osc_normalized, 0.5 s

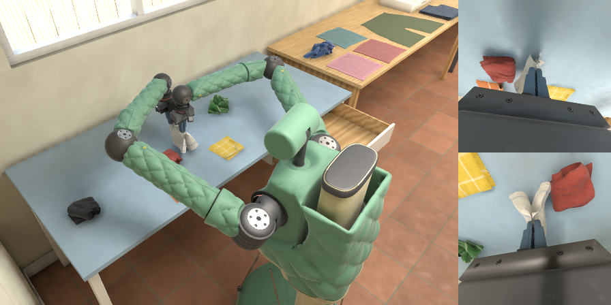R 715 -58 943, 13 -2 -99, 12 99 0, 2. L 807 -71 943, -14 2 -99, -13 -99 0, 2. Base. Camera -354 895 2031, 48 -58 -66, -78 -63 -1

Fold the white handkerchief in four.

[-0.001, 0.006, -0.004, 0.000, 0.000, 0.000, 1.00, 0.002, 0.006, -0.003, 0.000, 0.000, 0.000, 1.00, 0.000, 0.000, 0.000]
